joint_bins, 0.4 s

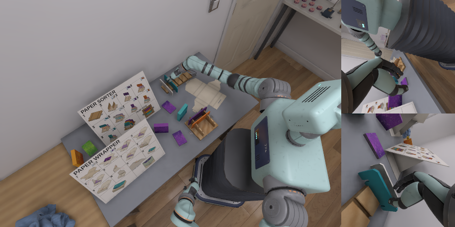R joints 19 40 11 70 86 -69 -61, 533 -485 84, 39 -22 -90, 66 75 10, 23, tips 13 21 105, 20 57 106, 5 57 105. L joints 25 69 -31 123 -90 76 66, 329 183 192, 28 -32 -91, 58 81 -11, 26, tips 13 -20 104, 20 -58 106, 6 -59 105. Torso joints 337. Base. Camera 400 288 1107, 8 -45 -89, -98 -18 1

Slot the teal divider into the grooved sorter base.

129 126 128 123 127 131 122 53 128 133 128 128 123 128 128 125 128 128 128 128 128 128 128 128 83 128 128 128 128 128 128 128 128 128 128 128 128 128
